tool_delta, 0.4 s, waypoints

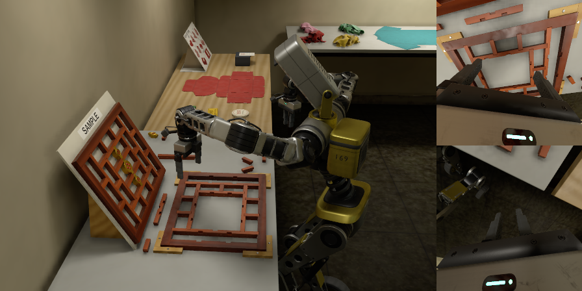R 314 931 1923, 0 100 0, -51 0 86, 29. L -122 849 1399, 0 100 0, 49 0 87, 110. Base. Camera 1028, -1 48 88, 100 2 0

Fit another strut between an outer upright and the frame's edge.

R602597542500499554502
